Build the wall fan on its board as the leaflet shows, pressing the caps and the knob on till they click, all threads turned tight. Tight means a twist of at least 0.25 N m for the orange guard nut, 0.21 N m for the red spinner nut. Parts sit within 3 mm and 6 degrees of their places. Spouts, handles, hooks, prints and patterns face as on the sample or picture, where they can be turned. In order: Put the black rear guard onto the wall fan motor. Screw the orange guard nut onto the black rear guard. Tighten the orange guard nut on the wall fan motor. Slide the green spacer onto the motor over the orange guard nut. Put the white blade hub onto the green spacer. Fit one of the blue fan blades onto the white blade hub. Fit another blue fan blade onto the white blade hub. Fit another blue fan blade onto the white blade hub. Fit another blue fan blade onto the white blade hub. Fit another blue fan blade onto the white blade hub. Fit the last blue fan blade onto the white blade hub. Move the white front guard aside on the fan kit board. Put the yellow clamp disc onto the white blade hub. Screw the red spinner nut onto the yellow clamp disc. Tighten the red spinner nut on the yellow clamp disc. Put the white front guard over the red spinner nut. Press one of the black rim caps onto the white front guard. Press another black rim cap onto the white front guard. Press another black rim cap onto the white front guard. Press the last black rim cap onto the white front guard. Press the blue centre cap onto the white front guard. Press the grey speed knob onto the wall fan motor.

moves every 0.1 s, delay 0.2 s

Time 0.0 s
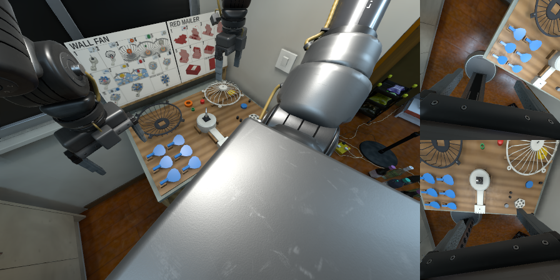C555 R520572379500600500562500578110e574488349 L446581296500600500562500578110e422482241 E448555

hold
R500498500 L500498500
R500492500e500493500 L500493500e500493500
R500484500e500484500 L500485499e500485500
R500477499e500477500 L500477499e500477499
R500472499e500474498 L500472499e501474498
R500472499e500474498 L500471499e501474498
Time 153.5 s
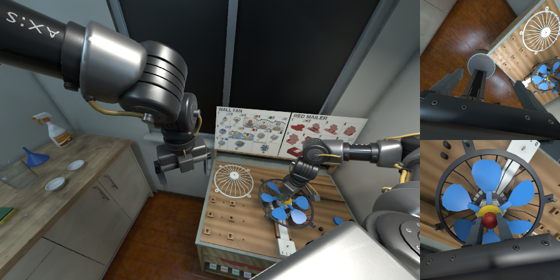C539 R594660336500600499406500467028e639561309 L485586311500600500593500536110e438488276 E478539

R499501499500563500500
R499501499500563500500
R499501499500563500500
R499501499500563500500
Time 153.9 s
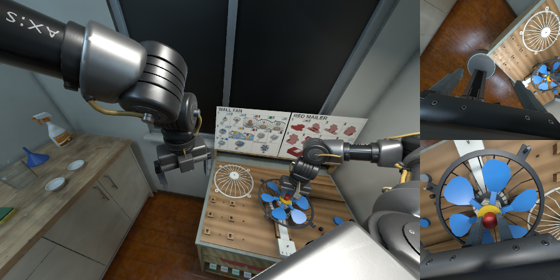C539 R594660336500600499412500548028e639561309 L485586311500600500593500536110e437487276 E478539

R499501499500563500500
R499501499500563500500
R499501499500562500500
R499501499500562500500e500499501
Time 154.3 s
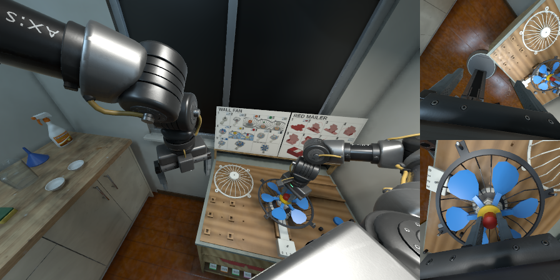C539 R594660336499600500477500597028e639561308 L485586311500600500593500536110e437487276 E478539

R499501500500563500500
R499501500500564500500
R499501500500564500500
R500501500500563500500
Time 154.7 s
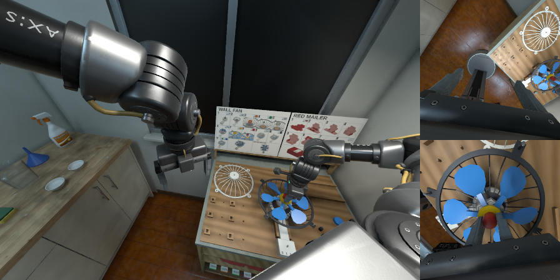C539 R594660336500600500556500583028e639561308 L485586311500600500593500536110e437487276 E478539

R500501500500563500500
R500501500500561500500e500499501
R500501500500554500500
R500501500500543500500
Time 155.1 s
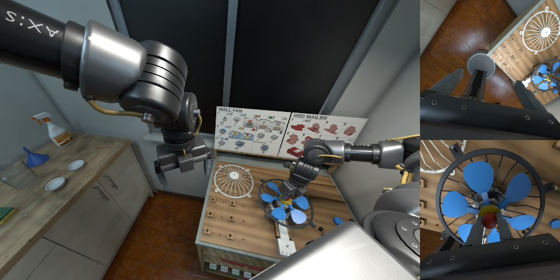C539 R594660336500600500599500514028e639561308 L485586311500600500593500536110e437487276 E478539

R500501500500526500500
hold
hold
hold
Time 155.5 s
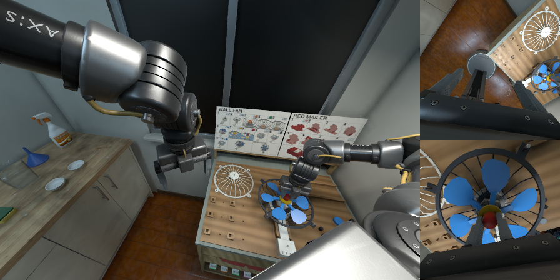C539 R594660336500600500594500466028e639561309 L485586311500600500593500536110e437487276 E478539

R500501500500501500512
hold
hold
hold
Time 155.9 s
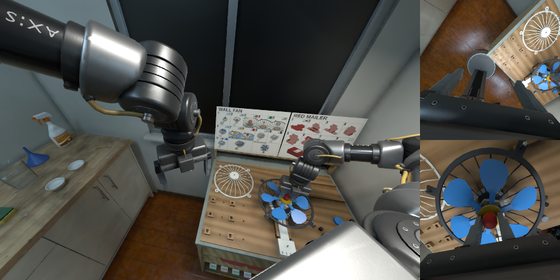C539 R594660336500600501594500465040e639561308 L485586311500600500593500536110e437487276 E478539

R499499499500493500500
R499499499500480500500
R500499499500464500500
R500500500500452500500
